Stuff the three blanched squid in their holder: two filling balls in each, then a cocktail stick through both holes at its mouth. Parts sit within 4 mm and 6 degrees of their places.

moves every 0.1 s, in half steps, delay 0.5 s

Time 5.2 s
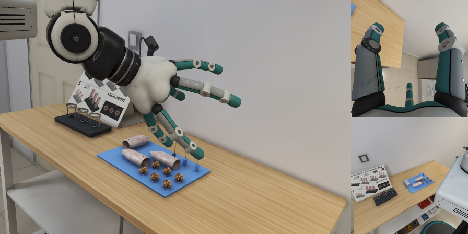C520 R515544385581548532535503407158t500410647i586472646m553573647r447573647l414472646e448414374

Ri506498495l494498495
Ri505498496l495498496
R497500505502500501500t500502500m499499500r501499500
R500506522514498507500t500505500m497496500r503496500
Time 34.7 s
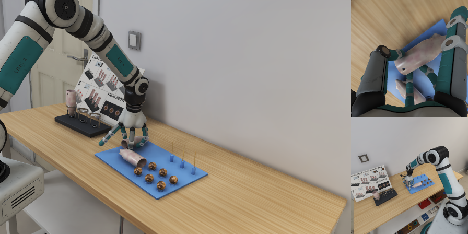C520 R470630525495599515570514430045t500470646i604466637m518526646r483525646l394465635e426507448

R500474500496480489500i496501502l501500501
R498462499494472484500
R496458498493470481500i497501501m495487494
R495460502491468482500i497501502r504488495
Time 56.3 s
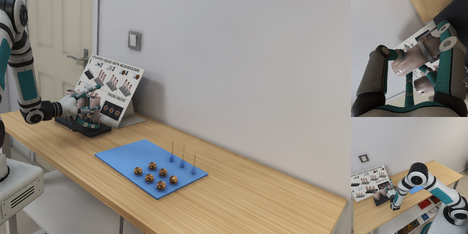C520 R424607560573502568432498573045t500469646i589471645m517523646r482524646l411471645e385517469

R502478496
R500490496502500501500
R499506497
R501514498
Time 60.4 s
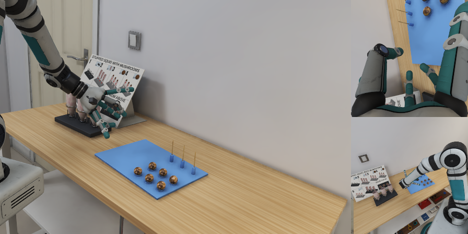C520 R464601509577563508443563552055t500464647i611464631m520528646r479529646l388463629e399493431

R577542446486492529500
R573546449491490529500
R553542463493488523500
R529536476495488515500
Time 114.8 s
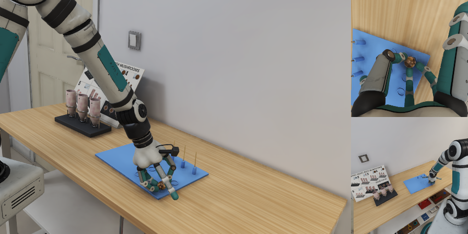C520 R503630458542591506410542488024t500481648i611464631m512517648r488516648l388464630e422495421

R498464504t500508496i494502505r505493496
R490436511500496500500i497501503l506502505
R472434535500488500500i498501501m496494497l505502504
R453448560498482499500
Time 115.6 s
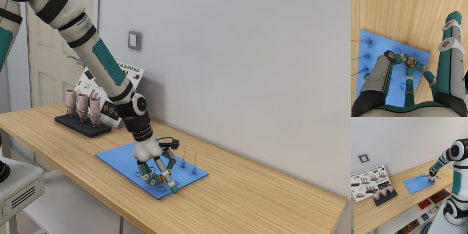C520 R502621460542590507411543486022t500482646i601467639m512516646r489516647l397466638e413492417

R441476581502478501500i496501502l501500500
R441476581502478501500
R441476581500478500500
R441476581502478501500i497501501l504501502
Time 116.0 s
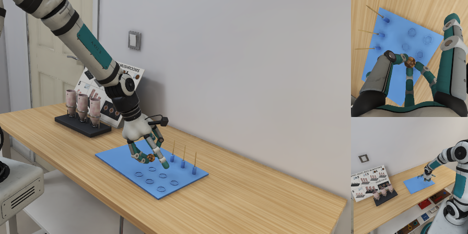C520 R487613479541590513415543470022t500482646i596469642m512516646r489516647l400468640e406490416

R441476581503478499500i497501501l506502503
R440476578503480499500
R440476578502480501500i498500501l505502503
R442476579502482501500l505502503
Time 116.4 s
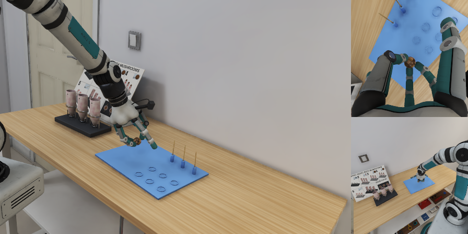C520 R474607497539590519422544456022t500482646i593470644m512516646r489516647l401468640e403490417

R442476579503482499500
R441474581504482500500
R440474578504484502500
R440474578504484502500
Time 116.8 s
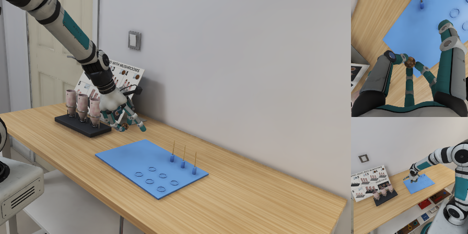C520 R460602514536589526430545445022t500482646i590471645m512516646r489516647l407470643e402490421

R442476579504484500500
R442476579504486500500
R442476579504488500500
R445480573504488502500
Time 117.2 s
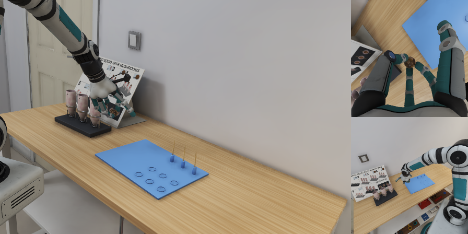C520 R448598530533589531437546438022t500482646i589471645m512516646r489515647l410471645e401492427

R458498555501490503500
R475514534497494501500
R487516518
R494508508
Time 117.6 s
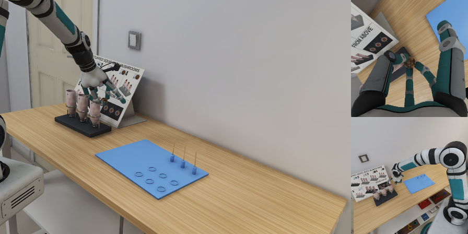C520 R433592550530588537445547432022t500482646i589471645m512516646r489515647l411471645e400494436

R497502501
R500500500499500502500
hold
hold
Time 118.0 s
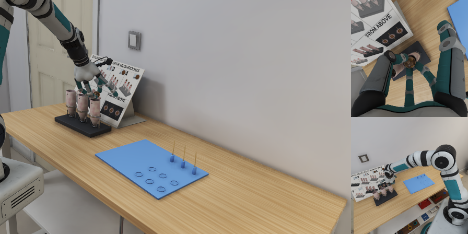C520 R426593559527589537448546428022t500482646i589471645m512516646r489515647l411471645e399498443

hold
hold
hold
R503496495
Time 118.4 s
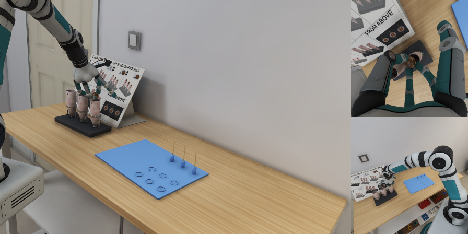C520 R425595560527589537447545428022t500482646i589471645m512516646r489515647l411471645e399498444

hold
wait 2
R504500495
R505502494
hold
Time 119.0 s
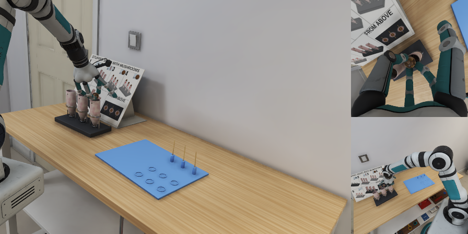C520 R426594560527589537447545428022t500482646i589471645m512516646r489515647l411471645e399498444

hold
R502498496
hold
hold
hold
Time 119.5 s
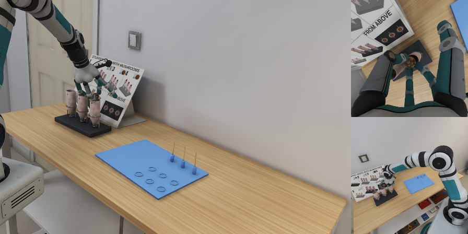C520 R426595560527589537447545428022t500482646i589471645m512516646r489515647l411471645e399498444

R499498497t500504498m497497498r502496498
R499500497t500499500m500499500r500499500
R499500497m500501500r500501500
Rm501501500r500501500
Rt500500499m501501500r499501500
Rt500499500m501501500r499501500
Rt500497500m502503500r498503500
Rt500497500
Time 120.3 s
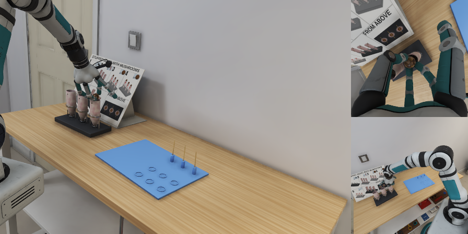C520 R426595559527589537447545428025t500480647i589471645m513517647r488516647l411471645e399498444

Rt500498500r499502500
Rt500501500i512496493m499500500r501499500l489496494
R516484490500502500500t500504500i524493484m497496500r503496500l477492484
R535466477497506501500
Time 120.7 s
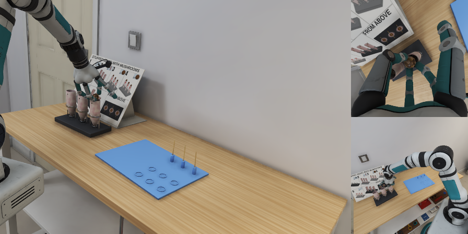C520 R426595559527589537447545428029t500478647i589471645m514519646r487518647l411471645e399498444

R558472462496512503500
R575496450494518504500t500503499i504499496m499498499r502497498l495499496
R584510445493520505500t500501500i501499498m499499500r500500499l498500498
R587514444493520505500t500500501l499500499
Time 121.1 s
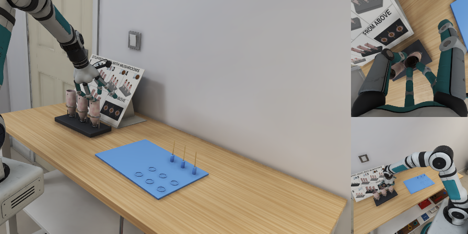C520 R428593558527589536447545429027t500480647i604466637m513518647r488517647l397466637e399497443

R587514444493520505500t500499501r499501501
R587514444494520504500t500499500l497499497
R587514444496522505500
R586512441496522505500i500500501
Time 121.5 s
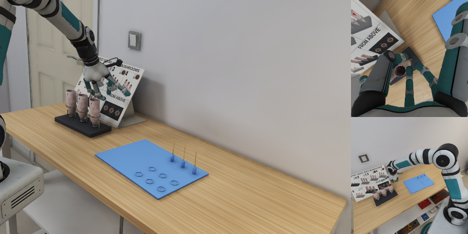C520 R442592549528591530438541433021t500482646i612464630m511516646r490514646l388464630e403496439

R585512443496522505500
R587512444496522505500i500500501l498499498
R587514444497522505500
R587514444497522505500
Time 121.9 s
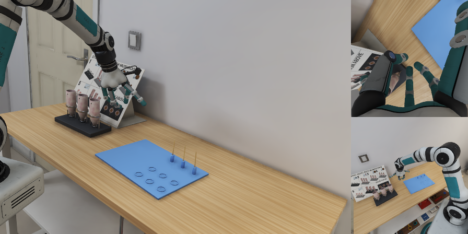C520 R461596537528594521426535442022t500481647i612463629m511516646r489516647l389464631e408496438

R585512443498520504500i501500499l500500499
R585512443498520504500
R585514443500522504500
R584516445500520504500l497499497
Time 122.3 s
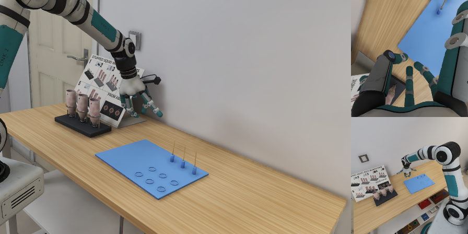C520 R481599525527595514416530455022t500481646i612463630m511516646r489516647l387463629e415497437

R568520455498516504500l496499496
R545524471498512504500l496499496
R524518483498506504500
R512510488l496499496
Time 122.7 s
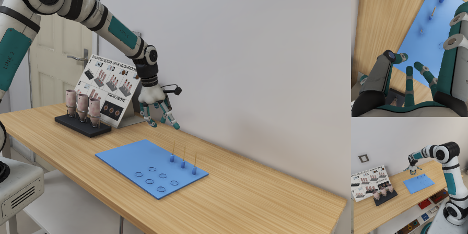C520 R502603512524597509408526470022t500481646i611464631m511516646r489516647l391464632e423500437

R505504494500502500500l496499496
hold
hold
hold
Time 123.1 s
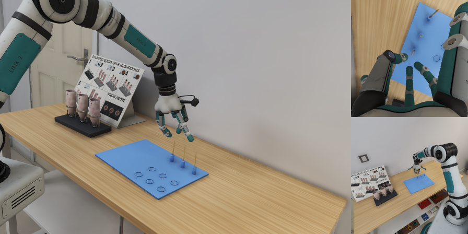C520 R511607506522597506405522477022t500481646i611464631m511516646r489516647l390464632e430504439

hold
hold
R498498499
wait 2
R500516500r501499500l498499498
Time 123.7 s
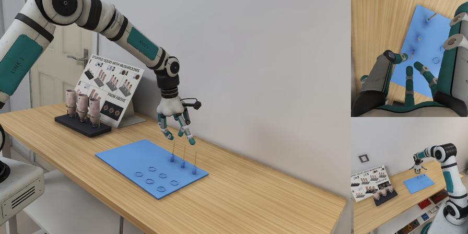C520 R512608506522597506405522478022t500481646i611464631m511516646r489516647l389464631e431504439

R504532502t500504500m498497500r503496500
R504532502t500505500m497496500r503495500
R503522499r503495500
Rt500505500m497496500r504495499
R499502497t500505500m497496500
Rt500502499i501500499m499498499
R498498499t500505497i499500501m497495497r504495497l501500501
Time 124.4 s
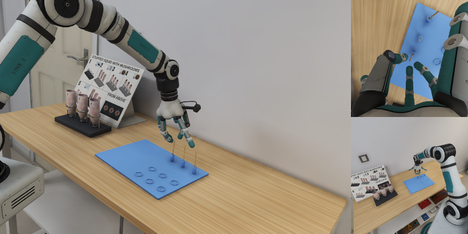C520 R512613507522597505405522477017t500484647i611464631m510514647r490513647l389464631e433506441

Rt500499500i502500498m499499500r501500500l498499498
Rt500503500i501500499m497497499r502498499l499500499
Rt500504498i498501501m497497498r502498498l502501502
Rt500503500i497501502r502497498l504501503
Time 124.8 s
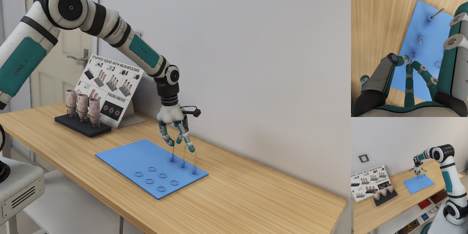C520 R512615506522597505405522478007t500489646i611464631m507510647r493509647l389464631e433506441

Rt500503499
Rt500503499
Rt500503499
Rt500503499
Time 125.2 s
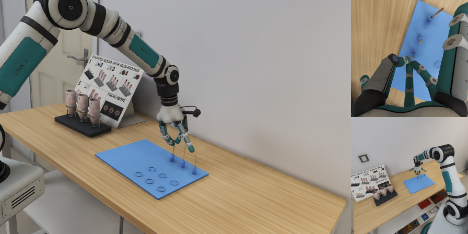C520 R512615506522597506405522478002t500491645i609465633m506508646r495507646l389464631e433506441

hold
Rt500503499
hold
hold
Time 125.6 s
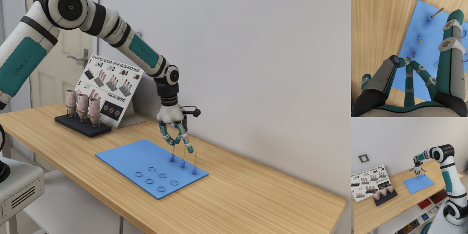C520 R512615506522597506405522478001t500492646i603467637m506507645r495506645l393465634e433506441

hold
R495476496
R491454496
R481444502496498498500
R469448514493494497500
R450466534489490490500
R434484550485486484500
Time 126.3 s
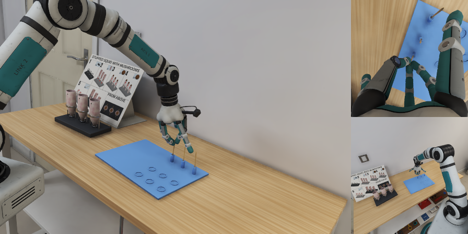C520 R512613506522597506405522478000t500492646i603467638m506508645r495506645l393465634e432506440

R425492559482482482500
R424492561483482481500
R427494560486482478500
R428496557489482477500
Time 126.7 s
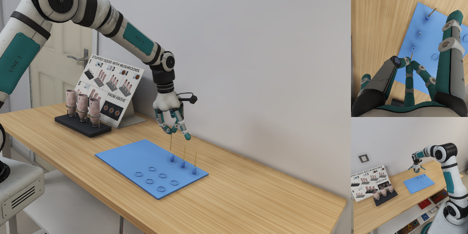C520 R504603511527596501408526471000t500493646i603467638m506508645r495506645l393465634e426502439

R437496547492484480500
R450496538494488484500
R473496520497492492500
hold
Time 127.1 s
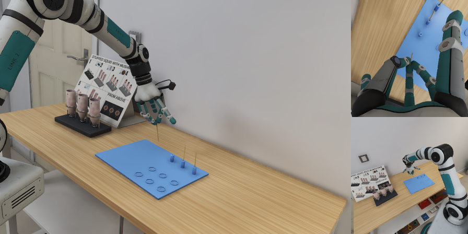C520 R489602523540591495417535457000t500493646i603467638m506508645r495506645l393465634e418502445

hold
hold
hold
hold
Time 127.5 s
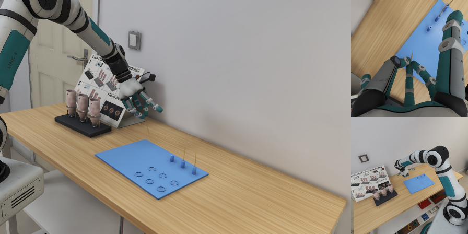C520 R479601531552586495426542447000t500493646i603467638m506508645r495506645l393465634e412503449

hold
R504500497
hold
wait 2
B497500500
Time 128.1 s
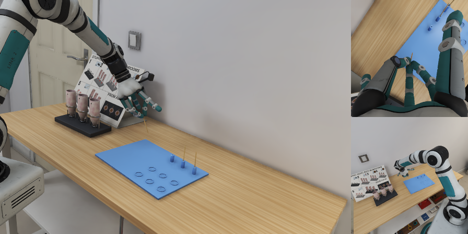C520 R479601531551586495426541447000t500493646i603467638m506508645r495506645l393465634e412503449

B486498500
B472496500
B459495500
B450494499
B444493499
